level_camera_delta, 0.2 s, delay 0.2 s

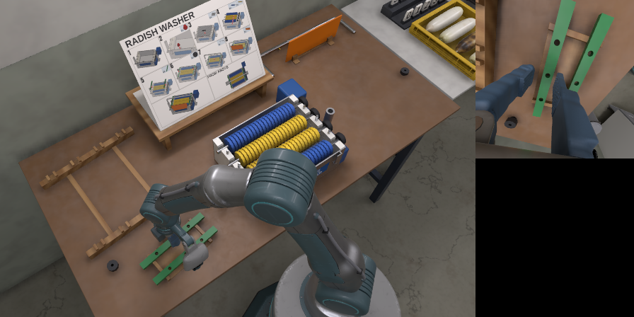R -179 1125 405, 1 100 0, 69 0 -72, 36. Base. Camera 1172, 0 86 52, 100 0 0

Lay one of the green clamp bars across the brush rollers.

R497528502 B500500500
